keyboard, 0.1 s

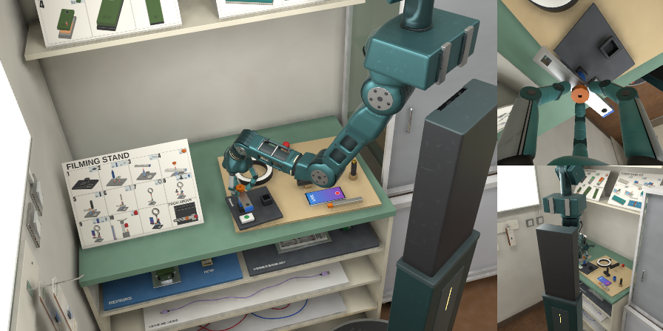R -117 1244 1395, 0 100 0, 58 -1 -82, 35, tips 0 -26 152, 22 13 153, -22 13 153. Base. Camera 1375, -4 64 77, 100 7 0

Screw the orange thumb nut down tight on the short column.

> q2 x10
